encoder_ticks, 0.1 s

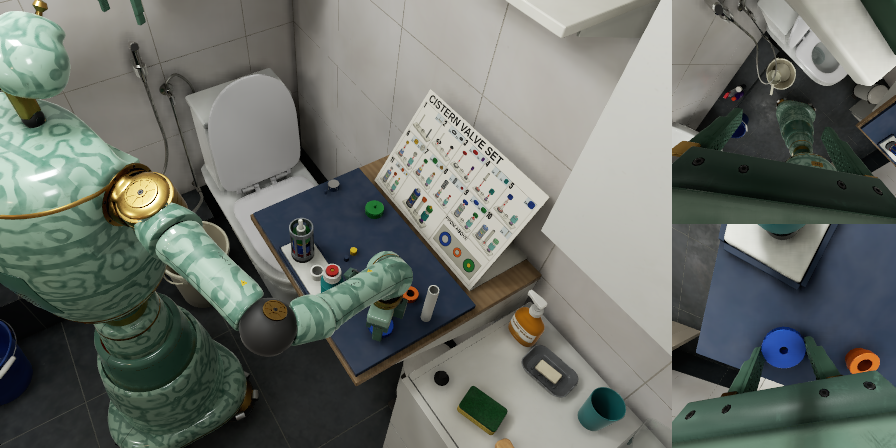R joints 106 110 -122 92 -119 82 -139, 216 -645 34, 0 0 -100, 98 18 0, 56. L joints 135 38 -112 84 162 -122 84, 478 246 392, 0 0 -100, 0 -100 0, 110. Torso joints 418. Base. Camera -319 -826 1115, 53 30 -79, 50 -87 1
3253,3300,656,3096,696,2980,461,56,3580,2484,774,2999,3896,659,2998,110,418,0,0,2048

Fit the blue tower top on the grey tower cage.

3221,3313,726,3119,681,3031,428,50,3581,2485,774,3000,3896,659,2998,110,419,0,0,2048
